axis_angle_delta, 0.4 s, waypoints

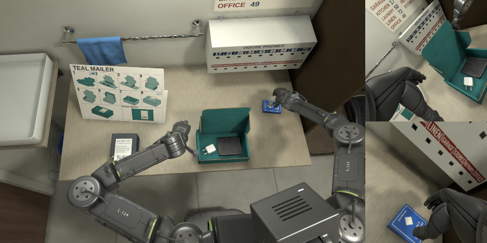R 670 -283 877, 2 0 -100, 98 -17 2, 51, tips 13 7 104, 17 71 106, 4 71 106, -10 71 102, -24 73 92. L 449 183 1051, 0 0 -100, -94 35 0, 81, tips 13 11 103, 18 -88 105, 3 -89 106, -10 -90 102, -24 -88 86. Base. Camera 98 213 2052, 39 -3 -92, -8 -100 -1

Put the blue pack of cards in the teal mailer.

right position: 0.0 0.1 -1.0; rotation: -0.17 -0.52 -0.84 0.4; gripper: 5.8; thumb: 0.0 -0.5 0.0; index: 0.0 0.5 0.0; middle: 0.0 0.5 0.0; ring: 0.0 0.7 0.0; little: 0.1 0.5 -0.1
left position: 0.0 0.0 0.0; rotation: -0.50 0.86 -0.04 0.1; thumb: 0.0 0.0 0.0; index: 0.0 -0.2 0.0; little: 0.0 0.0 0.0
base: 0.0 0.0 0.0
